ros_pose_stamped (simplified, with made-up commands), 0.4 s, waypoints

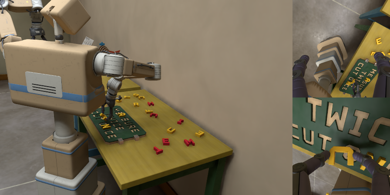R 276 -105 48, 9 31 -95, -53 -79 -31, 44, tips 0 -30 146, 0 30 146. L 321 384 402, 0 0 -100, 95 -31 0, 126, tips 0 75 146, 0 -74 147. Base. Camera -952 -719 701, 90 26 -36, 29 -95 5
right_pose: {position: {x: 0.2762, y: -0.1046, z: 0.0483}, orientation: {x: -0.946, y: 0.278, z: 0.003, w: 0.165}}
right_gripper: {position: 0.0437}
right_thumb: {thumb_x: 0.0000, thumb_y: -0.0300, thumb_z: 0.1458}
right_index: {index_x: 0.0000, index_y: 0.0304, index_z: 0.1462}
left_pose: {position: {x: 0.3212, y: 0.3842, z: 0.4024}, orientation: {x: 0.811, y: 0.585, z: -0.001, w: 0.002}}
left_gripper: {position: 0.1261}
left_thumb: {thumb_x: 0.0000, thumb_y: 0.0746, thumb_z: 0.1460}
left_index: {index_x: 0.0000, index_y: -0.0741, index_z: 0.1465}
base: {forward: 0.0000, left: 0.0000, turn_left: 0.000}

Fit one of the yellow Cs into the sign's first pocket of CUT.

right_pose: {position: {x: 0.3364, y: -0.0289, z: 0.0481}, orientation: {x: -0.970, y: -0.080, z: -0.150, w: 0.176}}
right_gripper: {position: 0.0291}
right_thumb: {thumb_x: 0.0000, thumb_y: -0.0164, thumb_z: 0.1425}
right_index: {index_x: 0.0000, index_y: 0.0103, index_z: 0.1411}
left_pose: {position: {x: 0.3213, y: 0.3849, z: 0.4022}, orientation: {x: 0.811, y: 0.585, z: -0.001, w: 0.002}}
base: {forward: 0.0000, left: -0.0003, turn_left: 0.000}
